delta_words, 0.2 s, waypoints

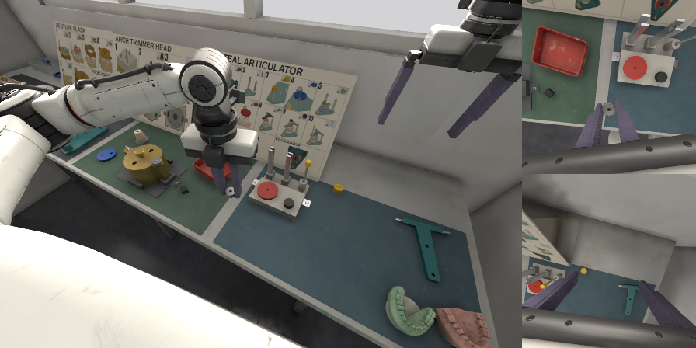R 339 242 359, 0 100 0, 93 0 -36, 128. L -72 373 277, 1 100 -1, 98 -1 -20, 26. Base. Camera 469, 0 75 66, 100 0 0

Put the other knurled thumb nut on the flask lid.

R right 0 L left 103 up 21 away 47 ccw 48 tipleft 1 close 26 B500500500
